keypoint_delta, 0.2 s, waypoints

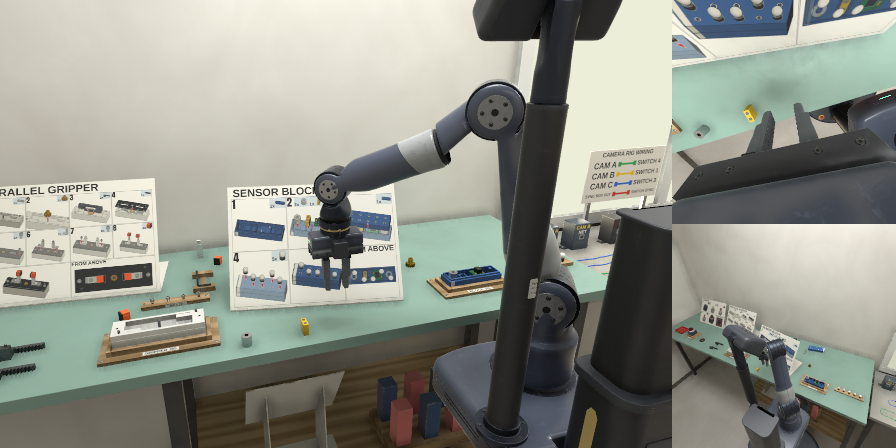R -2 484 937, 1 100 0, 96 -1 27, 30. Base. Camera 586, 0 35 94, 100 1 0

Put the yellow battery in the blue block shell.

R456508478499499499499500499 B500500500
